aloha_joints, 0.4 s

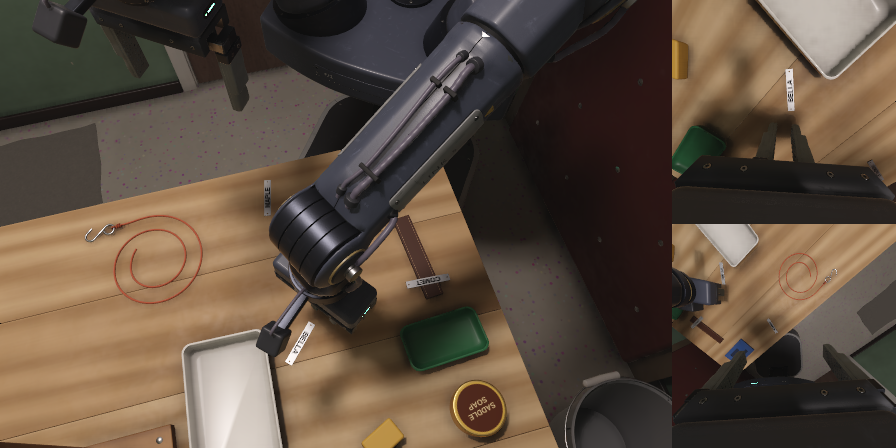R joints -27 25 -2 75 -17 89 27, 469 -104 257, 0 0 -100, 0 -100 0, 110. L joints -12 53 4 69 -25 65 11, 579 91 30, 0 0 -100, -27 -96 0, 20. Torso joints 427. Camera 738 180 658, -39 -18 -90, -38 93 -2
[-0.211, 0.928, 0.065, 1.213, -0.432, 1.131, 0.186, 0.18, -0.467, 0.439, -0.028, 1.307, -0.304, 1.552, 0.472, 1.00, 0.427]

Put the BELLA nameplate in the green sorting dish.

[-0.222, 0.951, 0.056, 1.168, -0.420, 1.152, 0.221, 0.18, -0.467, 0.439, -0.028, 1.306, -0.304, 1.552, 0.471, 1.00, 0.427]
